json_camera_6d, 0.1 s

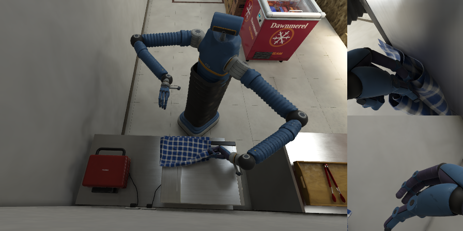R -61 -57 1102, -10 99 -6, -5 -7 -100, 40, tips 15 15 144, 23 69 142, 6 69 142, -11 71 137. L 204 259 1025, -93 26 24, -4 59 -81, 0, tips 15 -38 144, 23 -51 142, 1 -43 141, -10 -35 58. Camera 2267, 0 -48 -88
{"right": {"position": [-0.061, -0.057, 1.102], "rotation": [0.993, 0.101, -0.054, -0.047, -0.068, -0.997], "gripper": 0.040, "thumb": [0.015, 0.015, 0.144], "index": [0.023, 0.069, 0.142], "middle": [0.006, 0.069, 0.142], "ring": [-0.011, 0.071, 0.137]}, "left": {"position": [0.204, 0.259, 1.025], "rotation": [0.356, 0.763, 0.539, -0.044, 0.590, -0.806], "gripper": 0.000, "thumb": [0.015, -0.038, 0.144], "index": [0.023, -0.051, 0.142], "middle": [0.001, -0.043, 0.141], "ring": [-0.010, -0.035, 0.058]}}

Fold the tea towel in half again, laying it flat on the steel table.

{"right": {"position": [-0.058, -0.020, 1.117], "rotation": [0.994, 0.099, -0.053, -0.046, -0.071, -0.996], "gripper": 0.031, "thumb": [0.015, 0.020, 0.144], "index": [0.023, 0.064, 0.142], "middle": [0.006, 0.064, 0.142], "ring": [-0.011, 0.066, 0.137]}, "left": {"position": [0.203, 0.259, 1.025], "rotation": [0.356, 0.763, 0.540, -0.045, 0.591, -0.806], "gripper": 0.000, "thumb": [0.017, -0.068, 0.137], "index": [0.020, -0.036, 0.135], "middle": [0.005, -0.031, 0.133], "ring": [-0.010, -0.035, 0.058]}}
